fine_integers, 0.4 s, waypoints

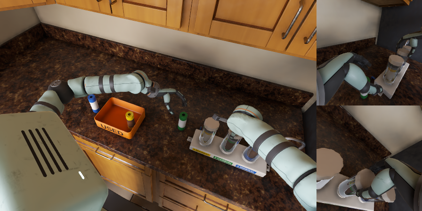R 550 -306 175, -1 -1 -100, 96 -28 -1, 51, tips 13 8 105, 17 71 105, 3 71 105. L 545 -67 186, -28 -71 -64, -93 37 0, 56, tips 12 -5 104, 18 -73 105, 3 -73 105. Base. Camera 78 -210 777, 57 29 -77, 46 -89 1
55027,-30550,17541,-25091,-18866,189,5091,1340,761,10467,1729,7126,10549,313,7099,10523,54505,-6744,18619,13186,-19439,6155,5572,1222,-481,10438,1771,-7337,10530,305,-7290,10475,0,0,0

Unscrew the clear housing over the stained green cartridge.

54997,-30615,17543,-14232,-27932,65,3614,1363,2609,10264,1722,5942,10449,327,6585,10425,54520,-6739,18618,13183,-19435,6150,5546,1223,-474,10437,1767,-7308,10515,308,-7310,10477,-17,6,-3
